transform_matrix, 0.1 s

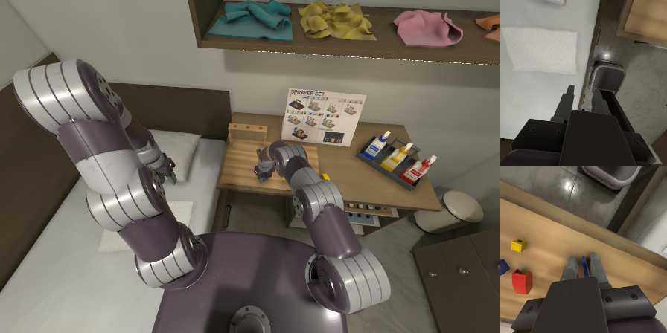R 526 -4 20, 0 0 -100, -57 82 0, 26. L 328 359 285, -1 0 -100, 0 -100 0, 35. Base. Camera 13 10 916, 55 6 -84, 11 -99 0
right matrix: -0.820 -0.573 -0.003 0.526 -0.573 0.820 0.004 -0.004 0.000 0.005 -1.000 0.020; gripper: 0.026
left matrix: 1.000 0.000 -0.012 0.328 0.000 -1.000 -0.004 0.359 -0.012 0.004 -1.000 0.285; gripper: 0.035
base: 0.000 0.000 0.000

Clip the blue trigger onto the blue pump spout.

right matrix: -0.820 -0.573 -0.003 0.524 -0.573 0.820 0.004 -0.003 0.000 0.005 -1.000 0.020; gripper: 0.000
left matrix: 1.000 0.000 -0.012 0.328 0.000 -1.000 -0.005 0.359 -0.012 0.005 -1.000 0.284
